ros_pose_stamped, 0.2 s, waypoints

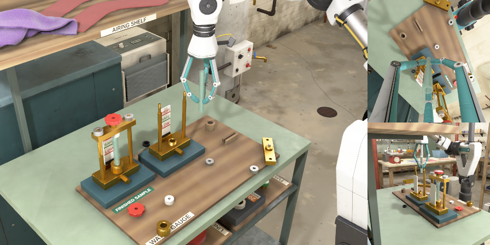R 524 45 222, -1 -1 -100, -50 87 0, 11, tips 0 -13 199, 10 6 199, -10 5 199. Base. Camera -220 871 889, 58 -59 -56, -70 -71 2
pose: {position: {x: 0.5243, y: 0.0450, z: 0.2219}, orientation: {x: 0.259, y: -0.966, z: 0.004, w: 0.005}}
gripper: {position: 0.0114}
thumb: {thumb_x: 0.0000, thumb_y: -0.0128, thumb_z: 0.1987}
index: {index_x: 0.0104, index_y: 0.0059, index_z: 0.1988}
middle: {middle_x: -0.0101, middle_y: 0.0055, middle_z: 0.1991}
base: {forward: 0.0000, left: 0.0000, turn_left: 0.000}

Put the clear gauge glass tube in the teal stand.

pose: {position: {x: 0.5469, y: 0.0910, z: 0.2540}, orientation: {x: 0.259, y: -0.966, z: 0.003, w: 0.009}}
gripper: {position: 0.0000}
thumb: {thumb_x: 0.0000, thumb_y: -0.0059, thumb_z: 0.1967}
index: {index_x: 0.0018, index_y: 0.0007, index_z: 0.1952}
middle: {middle_x: -0.0011, middle_y: 0.0005, middle_z: 0.1954}
